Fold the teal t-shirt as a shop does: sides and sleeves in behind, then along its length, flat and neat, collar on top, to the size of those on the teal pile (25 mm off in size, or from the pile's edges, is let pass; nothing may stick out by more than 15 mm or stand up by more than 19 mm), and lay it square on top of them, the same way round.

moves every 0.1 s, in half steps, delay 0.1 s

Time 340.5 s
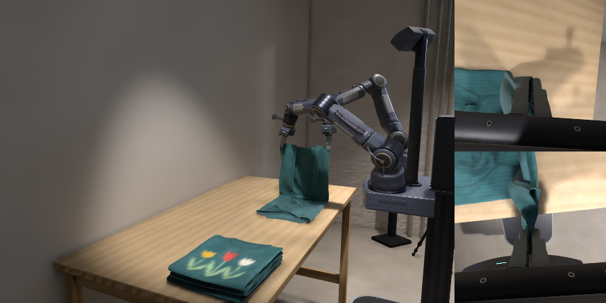C509 R632581750503600498547500588004e699496778 L574581781480590539545473585004e609521683

R517498529 L517498529 B500518500
R517500529 L519498531 B500517500
R519500528 L517498527 B500517500
R519498528 L519496528 B500517500
R517498527 L517498527 B500517500
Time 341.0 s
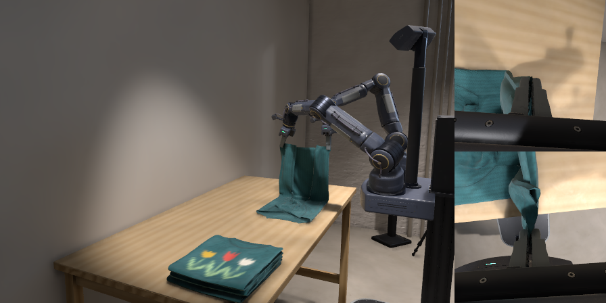C509 R632581750503600498547500588004e702495768 L574581781480590539545473585004e606524682

R517498527 L517498527 B500516500
R516498525 L516498525 B501516500
R517498527 L517498527 B501516500
R514500524 L514498524e504516524 B500515500
R515500522 L515498522 B500514500
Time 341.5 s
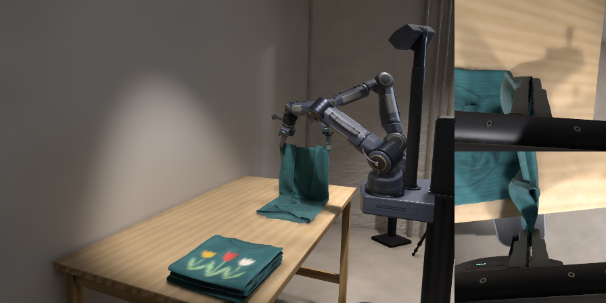C509 R632581750503600498547500588004e703495762 L574581781480590539545473585004e605526682

R515498522 L515498522 B500514500
R515498522 L514498521 B500514500
R514498521 L514498521 B500513500
R513498518 L513498518 B500512500
R512498520 L513498518 B500512500
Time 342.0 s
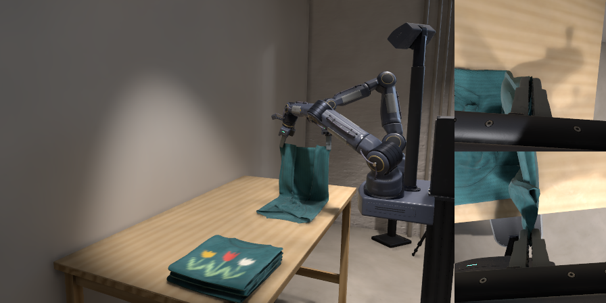C509 R632581750503600498547500588004e703494755 L574581781480590539545473585004e604529681

R512498517 L512498517 B500512500
R512498514 L512498514 B500511500
R510500513 L510498513 B500510500
R510498513 L510498513 B500509500
R508498512 L510498513 B500508500
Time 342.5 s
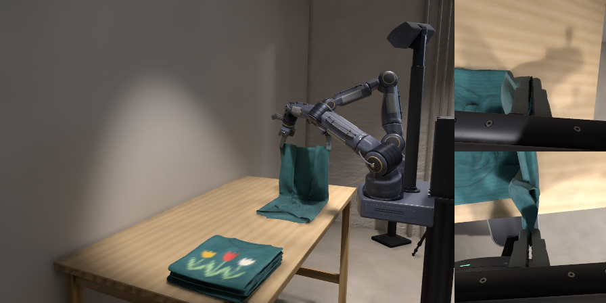C509 R632581749503600498547500588004e703493749 L574581780480590539545473585004e605532681

R508498512 L508498512 B500508500
R507498511 L508498509 B500507500
R507498508 L507498508 B500506500
R506498505 L505496507 B500505500
R505500504 L505498504 B500504500
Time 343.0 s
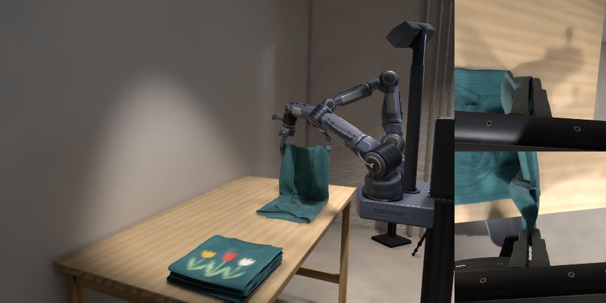C509 R632581750503600498547500588004e703493746 L574581781480590539545473585004e605533682

R505498504 L503498502 B500504500
R503498502 L503498502
R503498500 B500502500
L503498500
hold
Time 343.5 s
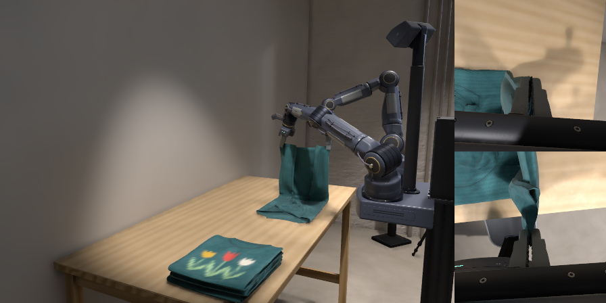C509 R632581750504600498547500588004e703493744 L574581781480590539545473585004e606535682

hold
hold
hold
R496504489503500500500 L496502489
R489510481 L491508480504502498500
R487514474504500498500 L487514472
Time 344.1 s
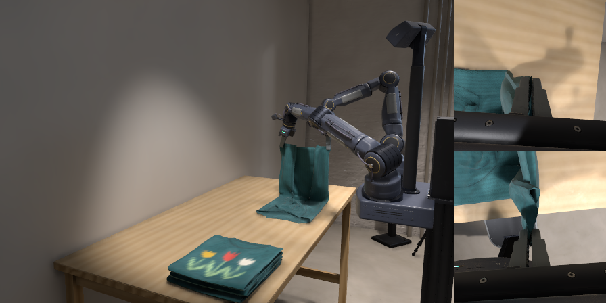C509 R631582748504600499547499588004e701494744 L574582780480590539545473585004e604533679

R487516472504500498500 L487516469502500497500
R487518469504500498500 L488518470502500497500
R487518469504500498500 L487518469504500498500
R485520468507500498500 L485520465504500498500
R485522465507500498500 L483520463502500497500
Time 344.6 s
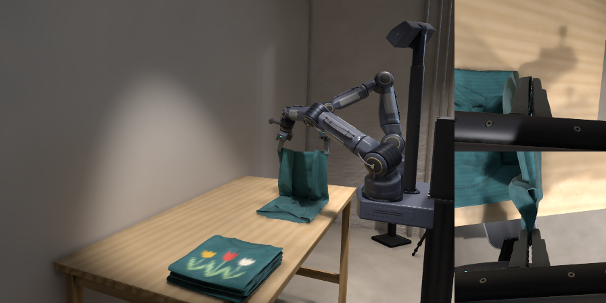C509 R627587741506600503547495588004e694495746 L570587772482589542545469584004e597530670

R484526462505500497500 L483524463504500495500
R483526463505500497500 L483526463
R482528462505500497500 L483528461504500498500
R483528461507500498500 L483526461504502498500
R481530459507500498500 L481530459504502495500
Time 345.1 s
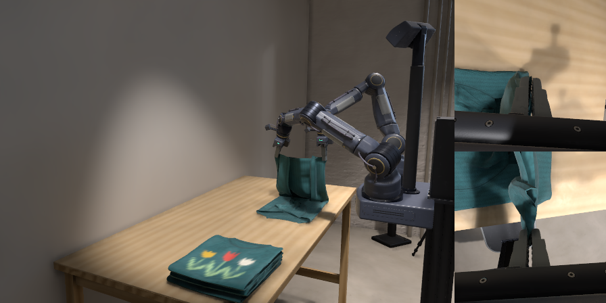C509 R623593733508599507547489588004e684496747 L565593764484588545544466583004e592529662

R481532459507500498500 L481532459504500495500
R480534461505500497500 L481534459504500498500e473512463
R481536459505500497500 L481534459504500498500
R481536459507500498500 L480536461505500497500
R483536461507500498500 L482536462
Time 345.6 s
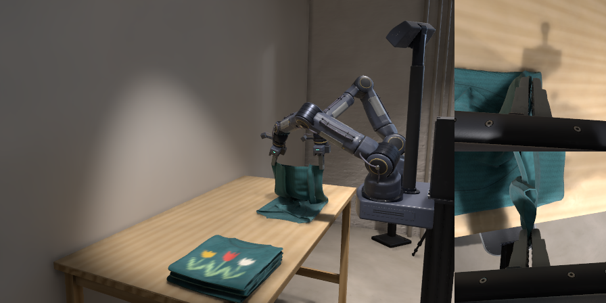C509 R617603723512598513547483587004e669500744 L560602754487587548544462581004e585531652

R483536461505500497500 L483538461502500497500
R483538461505500497500 L481538459502500497500
R483538461507500498500 L480538461505500497500
R483538463506500499500 L482536462
R483538463504500498500 L483538463504500498500
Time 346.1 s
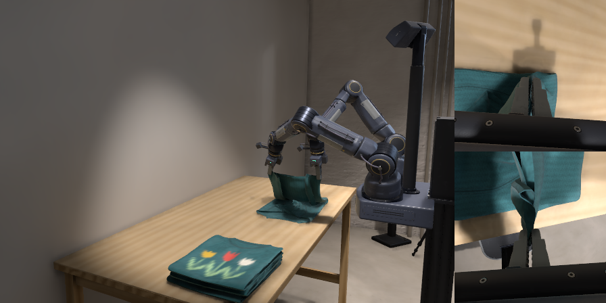C509 R612613713514597519546477586004e653506737 L554613744489586551543458580004e580534643

R485536465505498497500e449534474 L485538465502502497500
R485536465507498498500 L485536465502500497500
R485536468506500499500 L485534468504500498500
R485534468504500498500 L487532469504500498500
R487534469505500497500 L487532469504500498500
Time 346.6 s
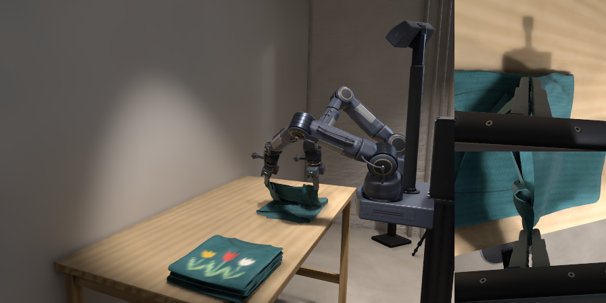C509 R607623704516596524545471584004e641514729 L549623735492584553542455579004e576540636

R487532472 L487532472502500497500e484538469
R488530473504500498500 L487532472502500497500e484538472
R488528473504500498500 L487530474504500498500
R490528474504500498500 L489526476
R490526477504500498500 L490524477501500498500
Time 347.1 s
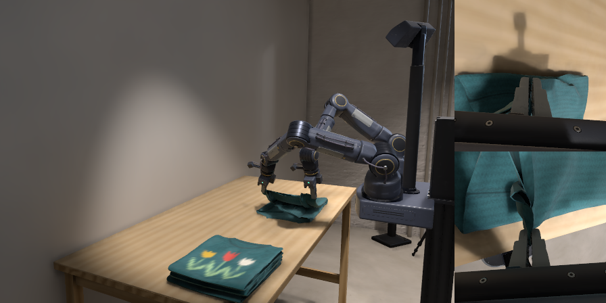C509 R603632695519594528544466583004e631524719 L545632726494583556541451577004e572548627

R491524480504500498500 L492524478501500498500
R494520482 L494522482
R496518486503500500500 L494518485503500500500
R498510490 L496508492
R500504497
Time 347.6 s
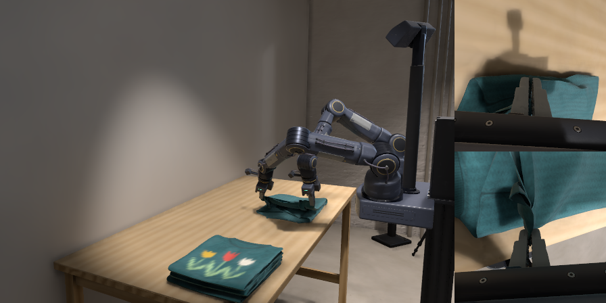C509 R601638691521593531544463582004e627529714 L542638722495582557541450576004e571553623

hold
L504498501
R503498500
hold
hold
hold
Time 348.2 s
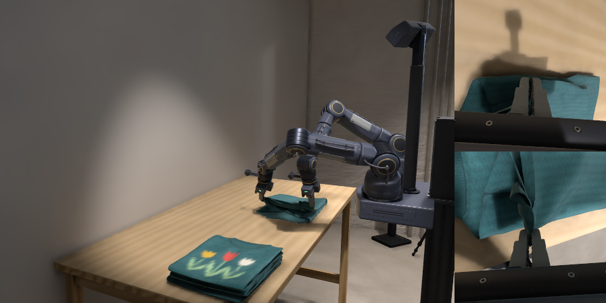C509 R600639690521593531544463582004e627529713 L542638721495582557541449576004e570553623

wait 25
R499504494503500500500 L498502493501500498500
R496508486504500498500 L496508486
R492514481505500497500 L492514481504500498500
R492516481505500497500 L492514481504500498500
R492522481507500498500 L492518478504500498500
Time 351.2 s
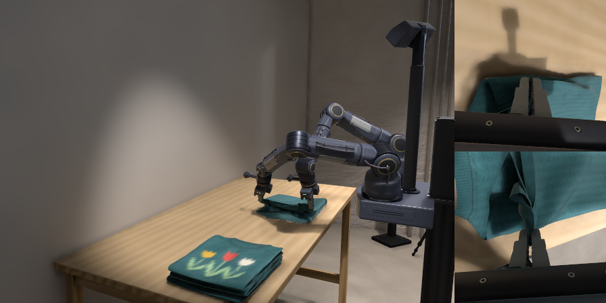C509 R599641687522592533543460581004e625532710 L541641718496581559540448575004e570556620

R494524482507500498500 L494520482504500498500
R494526485504500498500 L496524486504500498500
R496526489504500498500 L497524488504500498500
R498524493504500498500 L498524490504500498500
R499520494504500498510 L499518494503500500510
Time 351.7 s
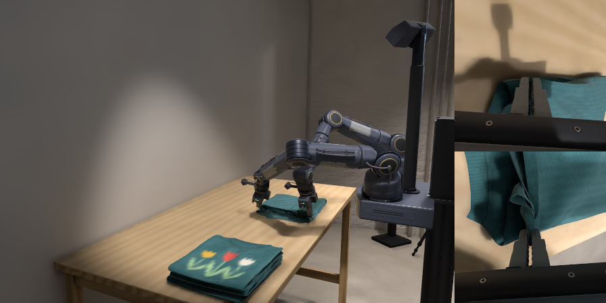C509 R597648683525589538542455579004e622541702 L539647714497579561539444573004e569563615

R503508500503500500508 L503508500500500500508
R505500507500500500518 L506498505500500500518
R507494511e500496513 L507492508
R507494511e500498513 L507492508
Re499500507 L505494507
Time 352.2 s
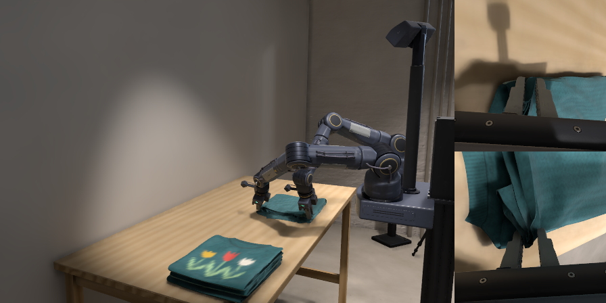C509 R597649684525589539542454578022e621543701 L539648714498578562539443573012e569565615

R502496501 L503496502
R499490494 L502490494
R498482490 L503484484
R496478486 L501478480
R496478486 L502480481
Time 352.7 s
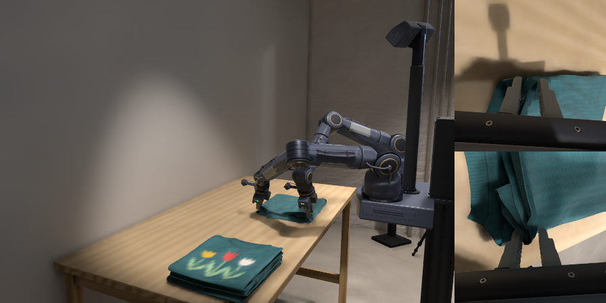C509 R596646682525589539542454578022e622541701 L539645712498578562539443573022e570563612

R494478488 L501480483
R494478488 L501482483
R493478487 L499480482
R494478488500500500503 L500480484499500502503
R497484495498500503500 L502484491493502502500
